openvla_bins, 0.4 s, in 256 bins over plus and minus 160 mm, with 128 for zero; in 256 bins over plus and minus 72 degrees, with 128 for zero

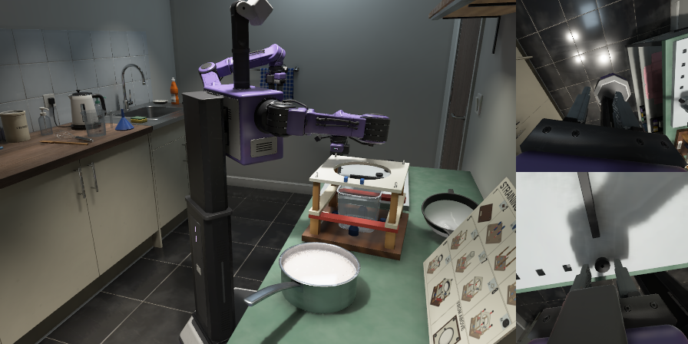R 331 -6 1618, 2 95 32, -34 31 -89, 44. L 88 -367 1912, 1 94 33, 68 23 -69, 42. Base. Camera 578, -2 -95 -32

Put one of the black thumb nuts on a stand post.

128 134 130 128 128 128 120 128 128 128 128 128 128 114 128 128 128
